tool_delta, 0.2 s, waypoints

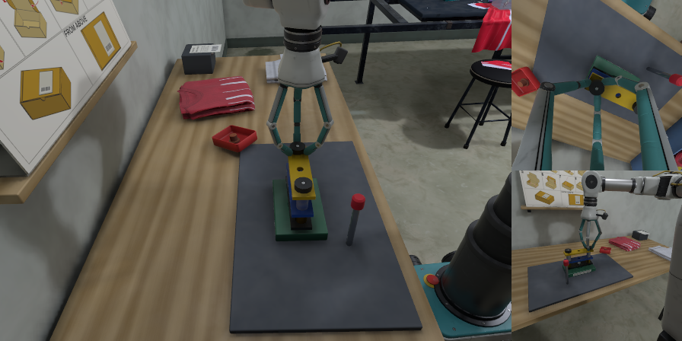R 68 404 552, 0 100 0, -5 0 -100, 24, tips 0 -18 199, 17 8 199, -15 10 199. Camera 542, -2 64 77, 100 4 0

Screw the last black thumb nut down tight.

R500500500500500496485t500522493i467492487m523478488
